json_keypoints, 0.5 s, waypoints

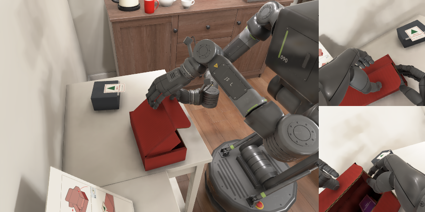R 575 -91 884, 92 36 -13, 38 -90 22, 0, tips 16 41 123, 21 55 124, 1 51 125, -12 47 119, -28 52 109. L 570 -26 954, 9 -18 -98, -100 -2 -9, 55, tips 16 -12 125, 21 -82 126, 4 -82 125, -12 -84 121, -27 -85 109. Base. Camera 736 518 1444, -20 -71 -68, -96 27 0
{"right": {"points": [464.2, -134.0, 899.5, 571.2, -81.7, 881.7, 578.9, -99.7, 886.1], "thumb": [16.1, 40.7, 122.7], "index": [20.7, 54.8, 123.7], "middle": [1.3, 51.2, 124.9], "ring": [-12.0, 47.0, 119.2], "little": [-27.7, 52.0, 109.3]}, "left": {"points": [559.9, -4.1, 1071.9, 533.0, -26.5, 951.1, 607.8, -25.1, 957.6], "thumb": [16.3, -12.1, 124.5], "index": [21.2, -82.1, 125.7], "middle": [4.0, -82.4, 125.5], "ring": [-12.2, -83.5, 121.3], "little": [-27.2, -85.2, 109.2]}, "base": [0.0, 0.0, 0.000]}

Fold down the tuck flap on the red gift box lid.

{"right": {"points": [464.3, -134.5, 900.9, 571.1, -81.8, 883.1, 578.8, -99.8, 887.5], "thumb": [12.1, 67.7, 108.7], "index": [20.7, 42.7, 118.7], "middle": [5.2, 36.2, 115.4], "ring": [-11.9, 47.3, 119.5]}, "left": {"points": [560.6, -10.2, 1050.5, 538.1, -26.9, 928.0, 612.0, -25.9, 936.9], "thumb": [13.9, -10.8, 124.5], "index": [21.1, -80.8, 125.8], "middle": [4.0, -80.4, 125.5], "ring": [-12.2, -81.6, 121.3], "little": [-27.2, -83.3, 109.2]}, "base": [0.1, -0.9, 0.000]}
